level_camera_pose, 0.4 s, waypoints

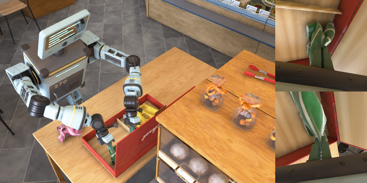R -174 1302 870, 32 90 -29, 60 -43 -67, 4. L -58 1306 982, 3 87 -50, 61 -41 -68, 3. Base. Camera 1433, -1 69 72, 100 2 0
R457826467532590471560457433004 L485826496503587450561459432003 B500500500

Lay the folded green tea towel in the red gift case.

R444841481527593477562465430000 L473841509497590457563468429000
